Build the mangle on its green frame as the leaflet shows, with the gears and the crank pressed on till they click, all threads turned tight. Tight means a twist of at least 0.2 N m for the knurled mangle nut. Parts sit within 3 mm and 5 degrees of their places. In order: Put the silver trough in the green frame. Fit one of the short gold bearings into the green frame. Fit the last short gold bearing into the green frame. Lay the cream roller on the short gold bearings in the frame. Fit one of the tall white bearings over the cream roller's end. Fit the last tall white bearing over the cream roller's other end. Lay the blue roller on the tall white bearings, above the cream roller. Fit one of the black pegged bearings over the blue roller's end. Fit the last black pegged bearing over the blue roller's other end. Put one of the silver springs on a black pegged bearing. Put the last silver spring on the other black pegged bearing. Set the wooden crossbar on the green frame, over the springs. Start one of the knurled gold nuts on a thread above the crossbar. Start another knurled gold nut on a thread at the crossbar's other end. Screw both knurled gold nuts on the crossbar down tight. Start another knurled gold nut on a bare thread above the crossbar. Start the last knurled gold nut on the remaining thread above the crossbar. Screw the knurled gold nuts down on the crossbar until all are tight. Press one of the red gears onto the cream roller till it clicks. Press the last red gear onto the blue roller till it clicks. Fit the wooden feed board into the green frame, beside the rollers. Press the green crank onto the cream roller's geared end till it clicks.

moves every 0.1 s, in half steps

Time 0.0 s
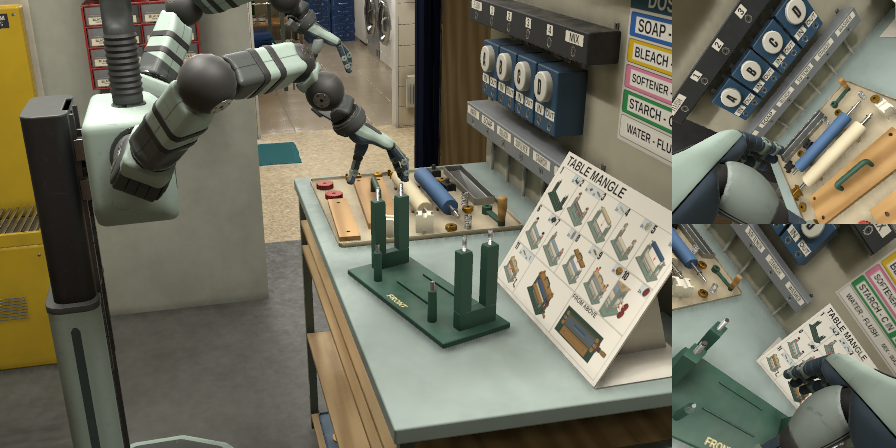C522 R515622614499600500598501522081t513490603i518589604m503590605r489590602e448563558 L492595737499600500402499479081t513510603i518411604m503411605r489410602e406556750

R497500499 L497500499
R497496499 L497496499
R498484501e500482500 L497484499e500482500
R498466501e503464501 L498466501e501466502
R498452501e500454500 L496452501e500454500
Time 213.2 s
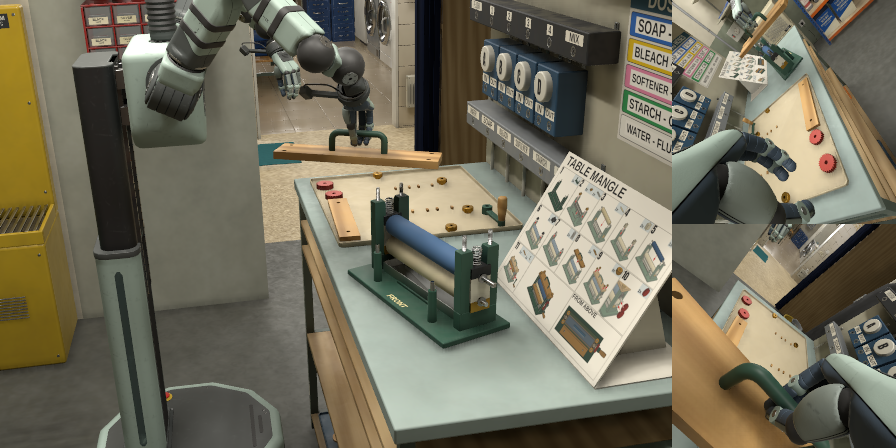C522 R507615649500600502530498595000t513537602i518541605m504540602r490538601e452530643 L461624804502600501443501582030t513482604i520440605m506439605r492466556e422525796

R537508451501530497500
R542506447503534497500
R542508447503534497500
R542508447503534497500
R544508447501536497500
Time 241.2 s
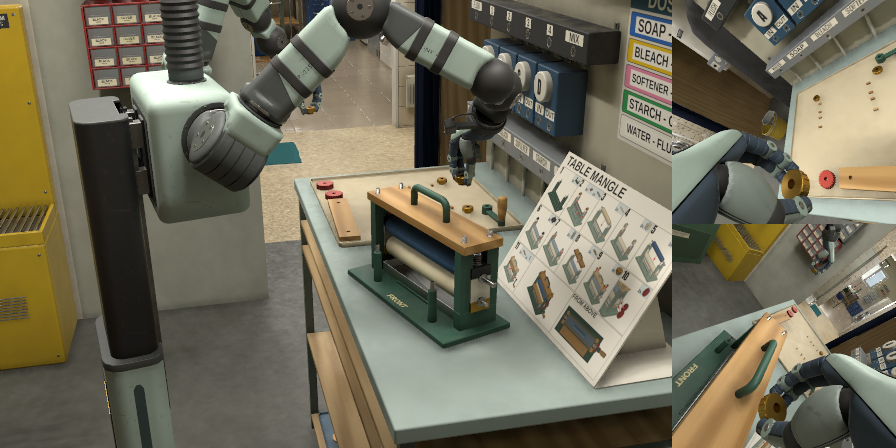C522 R553614588500600500473500596019t513523604i520556605m506554605r492536547e508537557 L479615722500600500437500423020t512478604i520445606m506447606r492464547e443519657

Lt500495499i499503499m500502499r500500502 B496484498
Lt500495499 B494471497
Rt502514496 Lt500495499i500502499r500501502 B493465497
Lt500496499r500501502 B493470497
Lt500495499 B496484498
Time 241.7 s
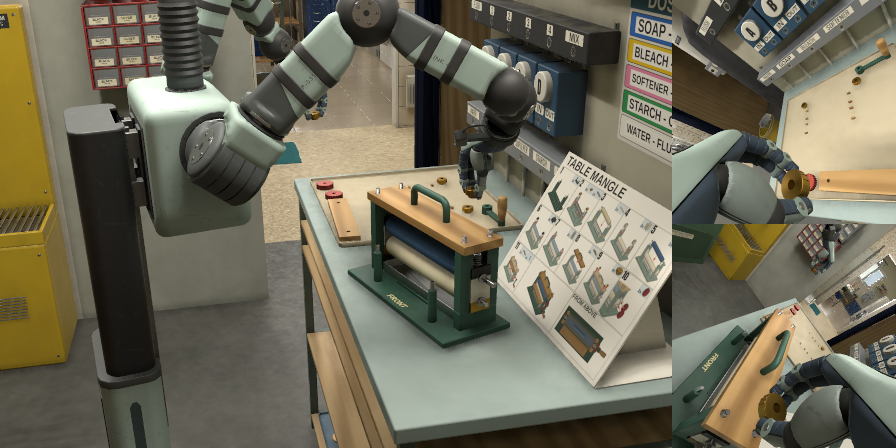C522 R555615571499600500474500597019t513523604i520556605m506554605r492536547e509536543 L483614706500600501436501423020t512479605i520445605m506446605r492465550e445519643

Lt501494498
Lt501491498i499504499m499504499
Rt502515496 Lt501490498i499505499r500499498
Lt501488497i499506498m500506498
Lm500506498
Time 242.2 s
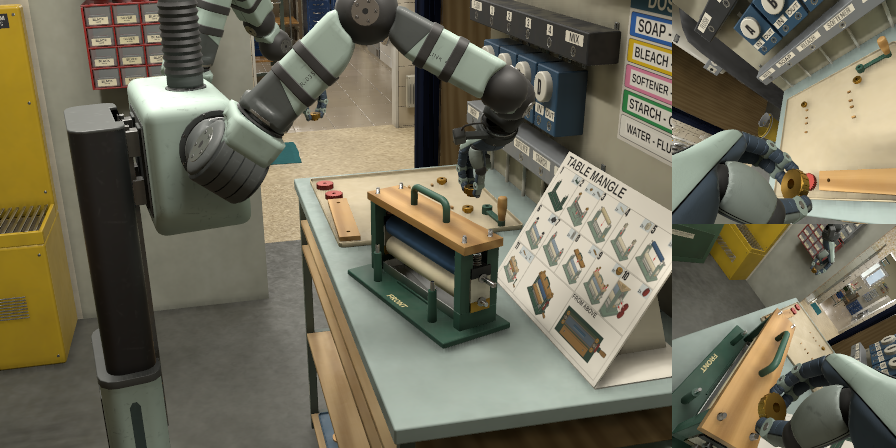C522 R555614572500600500474500597019t514523604i520556605m506554605r492536547e509537542 L483615707500600500436500423019t513478604i520445605m505447606r492464549e446519642

Lt501490498i499506499m500505498r500499498
Li499505499
Lt500491498
Rt500514496m499494498 Lt500493498i499504499m500503499
Lt500495499i499503499m500502499
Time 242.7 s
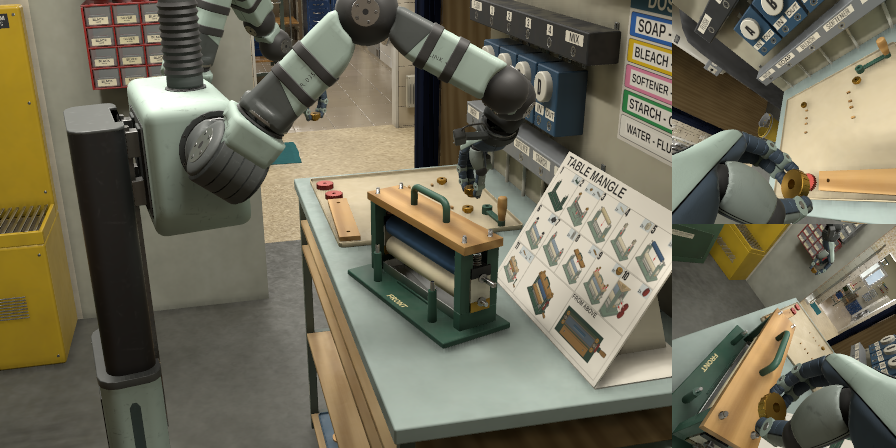C522 R555614572500600500474500597019t514523604i520556605m505554605r492536547e509537542 L483615707500600500436500423020t513478604i520445605m505447606r492464547e446519642

Lt500496499r500501502e490496507
Lt500495499e476492516
Lt500494498r500501502e469492520
R499504503500498500500 L508504487500498500500t500492498i500504499m500503499
R503506503500496500500 L525506467t500490498m500504499
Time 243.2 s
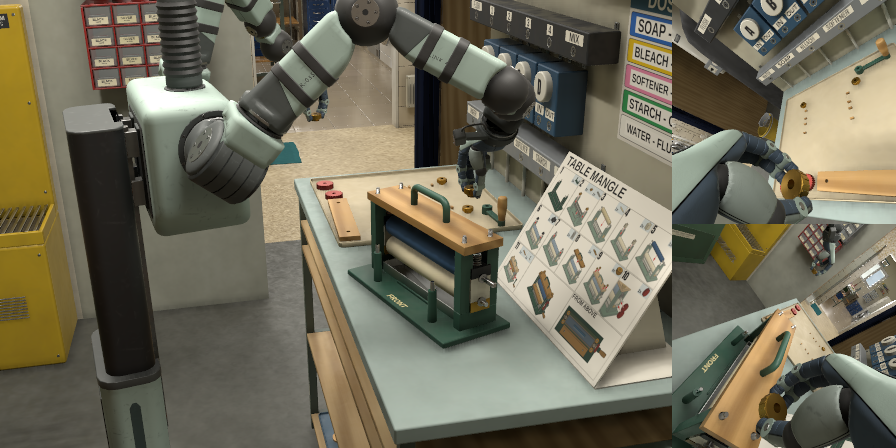C522 R555615572500600500473500596019t513524604i520556605m505554605r492536547e510537542 L484615705500600500436500423020t512478604i520445605m505447605r492465549e442518644

R507510502502494499500 L545510444500496500500t500488497i500506498m500505498r500499499
R509512503502492499500 L559512427500492500500t501488497m500506498r500499498
R510514505502490499500e517518486 L563514420502492499500e537518430
R511516509502488499500e520522483 L564516417499492498500e520512450
R512516511502486499500e524528488 L564514417499492498500t501487497r500500499e510508472
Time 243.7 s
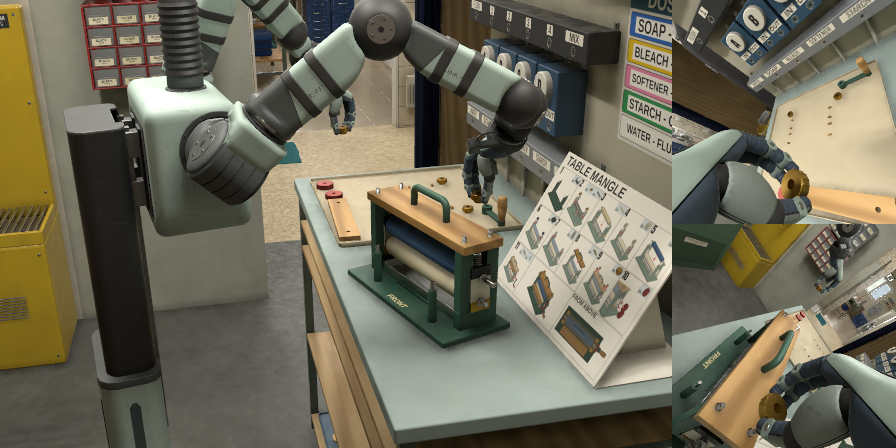C522 R558618574500600501464499593019t513524604i520556605m505554605r492536547e514541539 L500618685500600501442501419019t512478604i520445605m506447605r492464548e450521629

R512518513502486499500e525534494 L562514418499492498500i498507499e508506487
R513520515502486499500e526536496 L562516416500492500500i498506499e513508496
R515520514502486499500 L559516415500492500500t501489497e521510502
R514518510502486499500 L559516413500492500500t501492498i499504499m500504499e529514506
R511516509502488499500 L557516413500492500500t501494499m500503499e538520507
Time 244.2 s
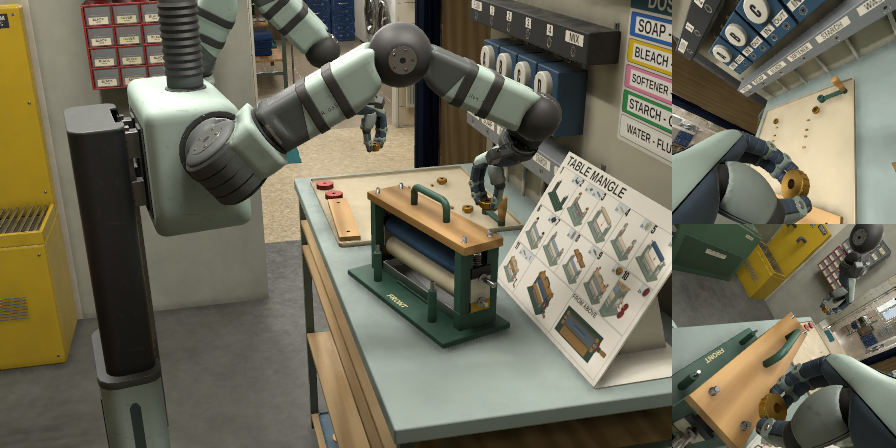C522 R562623577499600503452497588019t513524604i520556605m505554605r492536547e521551538 L517622663500600502448501414019t512478604i519445605m506447606r492464547e455524627

R507514508500490500500 L553516414500492500500t501496499i500503499m500502499r500500501e545524509
R506512506499492498500 L550514419499492498500t500496499i500502499r500501502e549528508
R504510507501492497500 L541512435499492498500t500497499r500501503e544530505
R502508506502494499500 L529510451t500496499r500501503e534526502
L514506472500498500500t500491498i500504499m500503499e521516502
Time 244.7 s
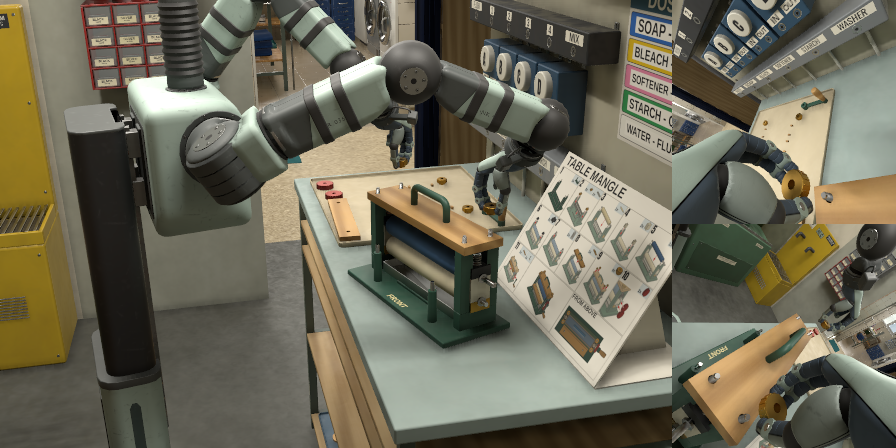C522 R564626579500600504447497584019t513524604i520556605m505554605r492536547e524557538 L529625646500600502453502411020t513479604i520445605m506447605r492465550e466530629

R498500501 L503502491t501487497i499506499m499505498r499500500
Lt501483495i499508498m499508497r500499498
Lt501485496
Lt501487497m500506498r500499498
Lt501490497i499506498m500505498
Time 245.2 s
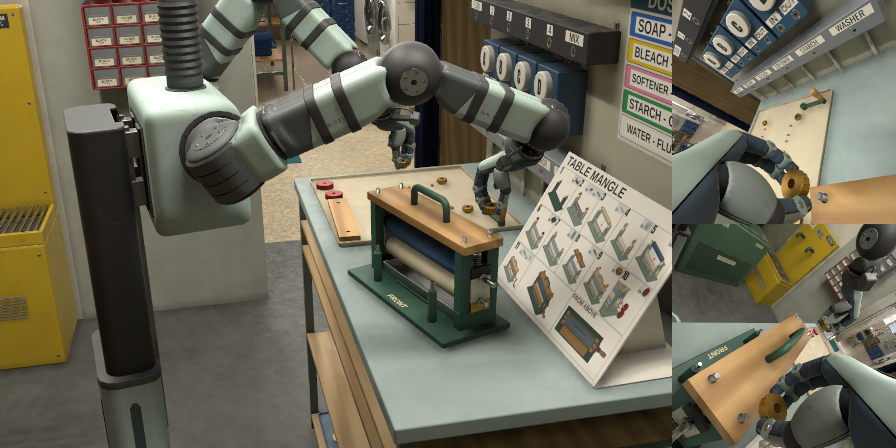C522 R565626579500600504447497585019t513524604i520556605m505554605r492536547e524558537 L529625645500600502454502411018t513477604i520445605m505447605r491464548e467531629

Lt500492498i499505499m500504499r500500499
L497500503t500494499i499504499m500503499
Lt500494499i500503499m500502499
Lt500495499r500501501
Lt500496499i500502499r500501502
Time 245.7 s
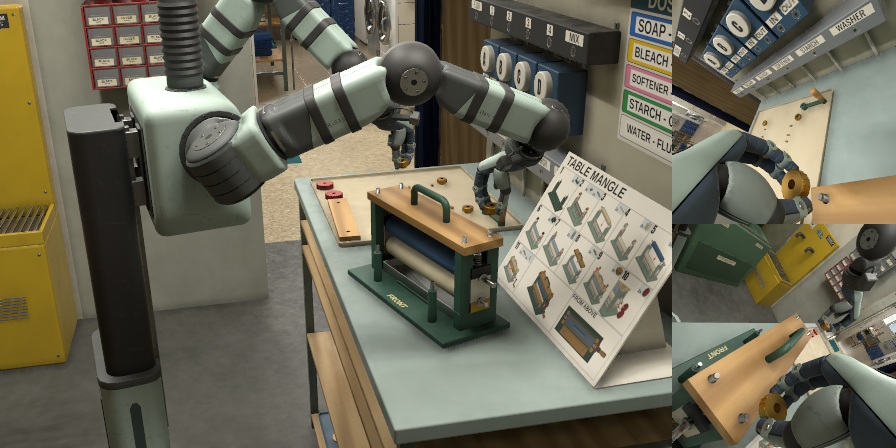C522 R565626579500600504447497585019t513524604i520556605m505554605r492536547e524558537 L529625646500600502454502411020t512478604i520445605m505447605r492465548e466531629

Lt500495499i499503500r500501503
R497506499 L496506499t500492498i499504499m500503499r500500502
R496516499497498499500 L494520500t501489498i499506499m500504499r500499500e515512514
R496526499 L492532500500498500500t501490498i499505499r500499498e525520526
R496528499497500499500 L494534502t501492498e530522528
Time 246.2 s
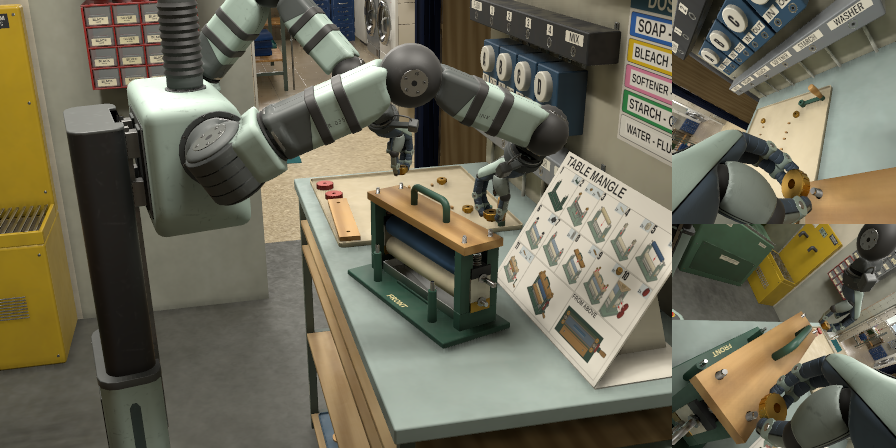C522 R564629579500600502446498584019t513524604i520556605m505554605r492536547e525558539 L528629646500600502454502411019t512478604i520445606m505447606r492464549e469533632

R498524501 L497528503t501494499i499504499m500503499e524520522
L498516501t500495499i500503499m500502499e514512512
R496504499 Lt500496499r500501501
Lt500497499i500502499r500501502
Rt500513496i498493498m501494498 Lr500501503
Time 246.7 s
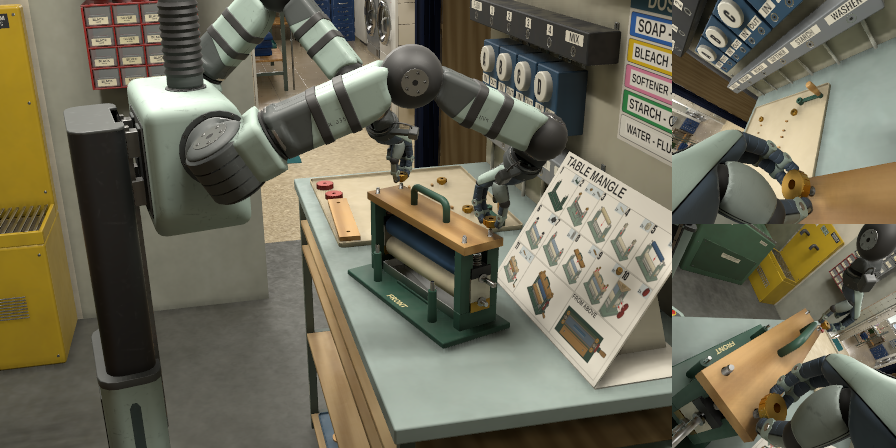C522 R564632579500600502446499584019t513524604i520556605m505554605r492536547e525559540 L528632646500600502454502411020t512479605i520445605m505447606r492465549e472535635

Lt500496499r500501503
Lt501492498i499503499m500503499
R496500501 Lt501488497i499505499m500505498r500500499
Rt502514496 Lt502484496i499508498m500507497r500500498
Rt502513496 Lt501484496
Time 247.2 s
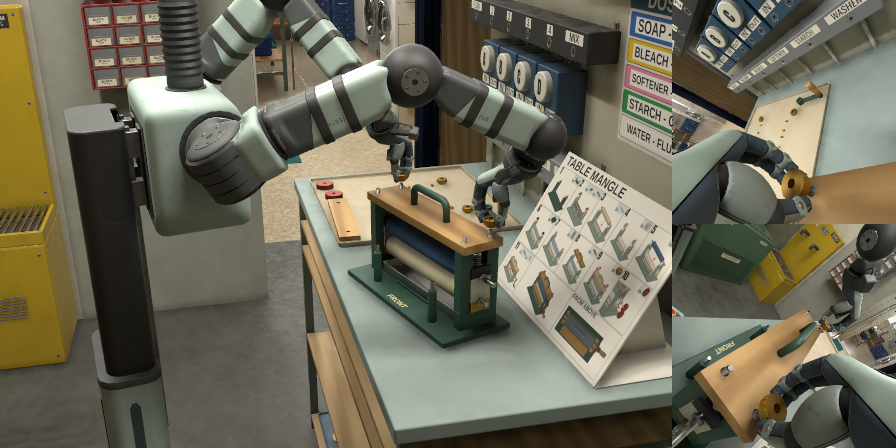C522 R564632579501600502446499584019t512523604i519556605m506555605r492536547e525559540 L528632646500600502454502411018t513477604i520445605m505447605r492466550e472535635

Rt501510498i499495499m500495499 Lt501485496r500500498
Lt501488497i499507498m500506498r500499498
Rt501511497 Lt501492498i499505499m500504499
R496502501t501510497m499496498 L496500501501500497500t500494499i499504499m500503499r500499499
R496504501501500497500t501508498i500496499 L496502501503500495500t500495499i499503499m500502499
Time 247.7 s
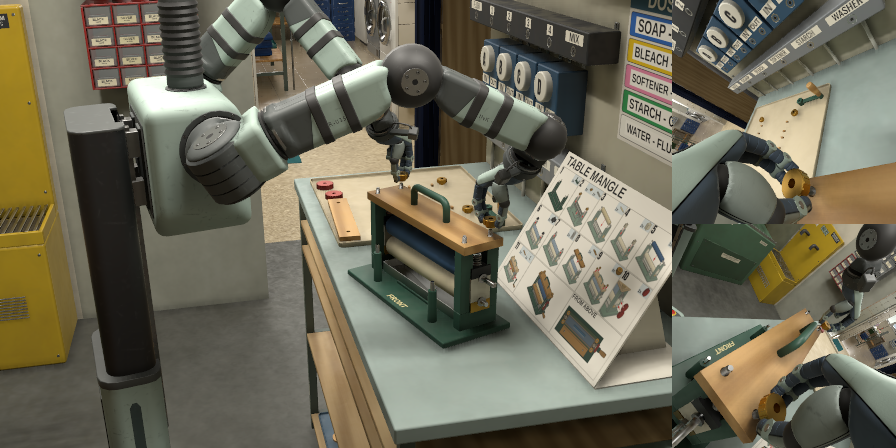C522 R564632579501600502446499584020t513523604i519556605m506555606r492536547e525559540 L528632646501600502454502411019t512477604i520445605m506447606r492465548e472535635

R496506501t501506499m500497499 Lt500496499r500500501
R498508501t501508498m500496499 L496504501501500496500t500497499i500502499r500500502
R498508501t501510497i499495498 L496506501501500496500t500495499i500503499r500501503
R498508501 L496508501t501492498i499504499m500503499
R496508501t501511497i499494498m500495498 L496508501501500497500t501487497i499506499m500505498r500500499
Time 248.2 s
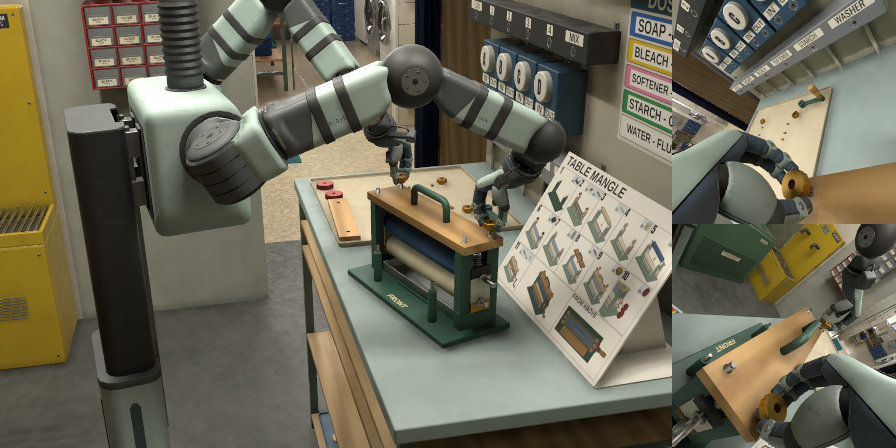C522 R564634579501600503446499584020t513523604i519557605m505555606r492536547e525559541 L528633646504600503455505411019t512478604i520445605m506447605r492465551e473536634

R496508501t502513497i500493499m500493498 L496510501t502484495i499508498m499507497
R498508501t502515496i500492498m500492497 L496512501
R498508501 L498514501t501487497m500506498r500499498
Rt501513496m500494497 Lt501489497i499507498
R496502499t501512497i499493498m500494498 Lt501490498i499506499m500505499
